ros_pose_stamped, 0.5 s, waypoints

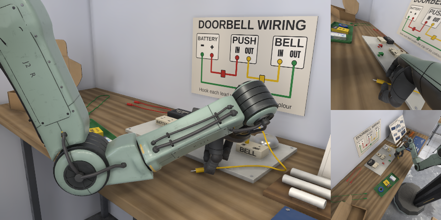R 472 -160 19, -9 25 -96, 81 59 7, 11, tips 23 35 129, 23 78 131, 8 52 89, -13 48 80. Camera -110 -547 377, 71 65 -29, 67 -74 0
pose: {position: {x: 0.4725, y: -0.1598, z: 0.0191}, orientation: {x: -0.445, y: -0.886, z: -0.089, w: 0.098}}
gripper: {position: 0.0110}
thumb: {thumb_x: 0.0225, thumb_y: 0.0350, thumb_z: 0.1287}
index: {index_x: 0.0233, index_y: 0.0780, index_z: 0.1305}
middle: {middle_x: 0.0081, middle_y: 0.0524, middle_z: 0.0890}
ring: {ring_x: -0.0131, ring_y: 0.0485, ring_z: 0.0800}

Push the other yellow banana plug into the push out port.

pose: {position: {x: 0.4671, y: -0.1516, z: -0.0055}, orientation: {x: -0.445, y: -0.885, z: -0.090, w: 0.099}}
gripper: {position: 0.0118}
thumb: {thumb_x: 0.0216, thumb_y: 0.0335, thumb_z: 0.1280}
index: {index_x: 0.0229, index_y: 0.0784, index_z: 0.1307}
middle: {middle_x: 0.0081, middle_y: 0.0529, middle_z: 0.0889}
ring: {ring_x: -0.0131, ring_y: 0.0485, ring_z: 0.0801}
